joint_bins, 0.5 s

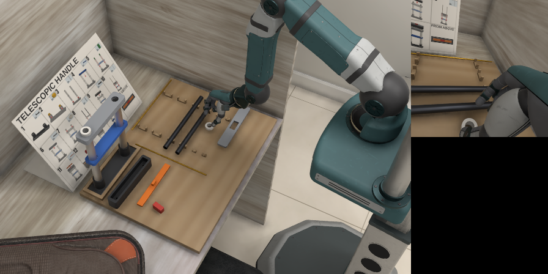R joints 2 58 122 -43 34, 547 17 83, 19 33 -92, 88 -48 0, 24, tips 15 20 124, 15 74 125, 6 44 75. Torso joints 745. Base. Camera -82 989 1456, 34 -51 -79, -83 -56 1

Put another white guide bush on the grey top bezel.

133 135 126 121 130 65 128 128 128 128 128 128 128 128 128 128 128 128 128
